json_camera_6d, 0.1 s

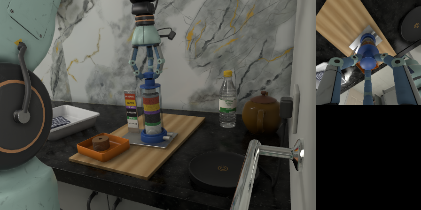R -28 -102 806, 7 96 27, -14 28 -95, 35, tips 0 -25 146, 21 13 147, -23 12 146. Base. Camera 369, -7 -96 -28
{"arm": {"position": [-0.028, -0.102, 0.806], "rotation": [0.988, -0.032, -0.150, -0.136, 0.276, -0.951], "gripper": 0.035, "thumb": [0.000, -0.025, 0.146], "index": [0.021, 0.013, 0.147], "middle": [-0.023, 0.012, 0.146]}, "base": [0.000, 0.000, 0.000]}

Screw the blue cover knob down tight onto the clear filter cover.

{"arm": {"position": [-0.028, -0.102, 0.806], "rotation": [0.997, -0.071, -0.017, 0.003, 0.269, -0.963], "gripper": 0.039, "thumb": [0.000, -0.028, 0.146], "index": [0.024, 0.014, 0.147], "middle": [-0.026, 0.014, 0.146]}, "base": [0.000, 0.000, 0.000]}
